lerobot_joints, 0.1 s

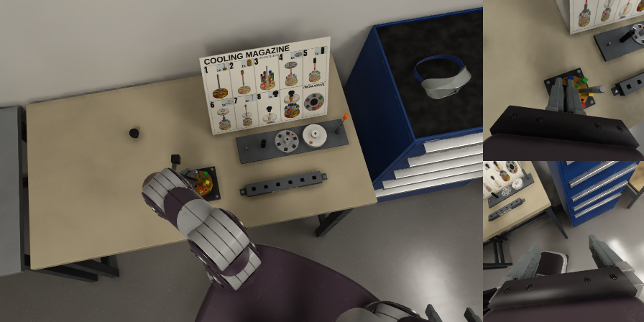R joints 94 25 15 137 58 44 11, 180 -363 249, 61 30 -73, 33 -94 -10, 94. L joints 70 11 89 70 -80 -34 -163, 283 446 98, 60 5 -80, 8 -100 1, 9. Torso joints 868. Base. Camera -31 126 1396, 31 13 -94, 40 -92 0
{"right_j1.pos": 94.1, "right_j2.pos": 25.2, "right_j3.pos": 15.5, "right_j4.pos": 137.5, "right_j5.pos": 58.4, "right_j6.pos": 43.9, "right_j7.pos": 10.7, "right_grip.pos": 100, "left_j1.pos": 70.3, "left_j2.pos": 10.8, "left_j3.pos": 88.9, "left_j4.pos": 70.0, "left_j5.pos": -79.6, "left_j6.pos": -34.1, "left_j7.pos": -162.6, "left_grip.pos": 9, "t1.pos": 867.7, "forward.pos": 0.0, "left.pos": 0.0, "turn_left.pos": 0.0}

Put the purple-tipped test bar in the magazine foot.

{"right_j1.pos": 94.1, "right_j2.pos": 25.2, "right_j3.pos": 15.5, "right_j4.pos": 137.5, "right_j5.pos": 58.4, "right_j6.pos": 43.9, "right_j7.pos": 10.7, "right_grip.pos": 100, "left_j1.pos": 70.4, "left_j2.pos": 11.2, "left_j3.pos": 89.2, "left_j4.pos": 69.5, "left_j5.pos": -79.5, "left_j6.pos": -34.1, "left_j7.pos": -162.9, "left_grip.pos": 0, "t1.pos": 867.7, "forward.pos": 0.0, "left.pos": 0.0, "turn_left.pos": 0.0}
